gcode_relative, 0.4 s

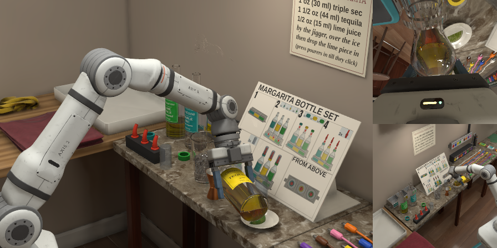R 633 14 101, -2 -50 -86, 100 -3 0, 77. Base. Camera 23 -1228 865, 33 86 -38, 93 -36 0

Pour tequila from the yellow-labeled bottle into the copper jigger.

G91 G1 X-0.1 Y0.4 Z0.1 A-0.2 B0.2 C0.1 S67.1
